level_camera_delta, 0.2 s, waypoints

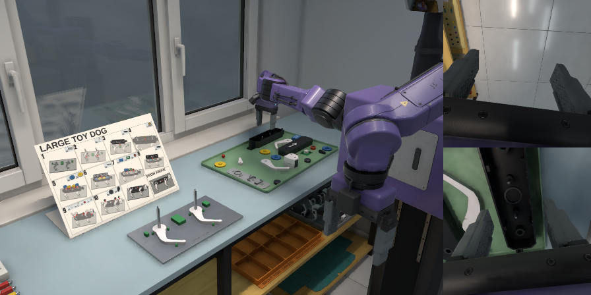R 201 657 1733, 0 100 0, -73 0 68, 67. L 233 444 580, 0 100 0, 60 0 -80, 94. Base. Camera 1461, 0 41 91, 100 1 0

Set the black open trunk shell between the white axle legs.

R501523494500501500500 L500500500
